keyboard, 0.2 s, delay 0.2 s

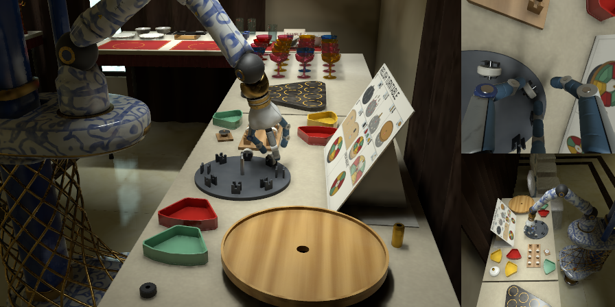R 108 520 1241, 27 94 19, 88 -16 -45, 48, tips 0 -32 146, 27 16 146, -28 16 147. Base. Camera 574, -1 39 92, 100 2 0

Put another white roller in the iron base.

> d16 r4 w40 q9 z2
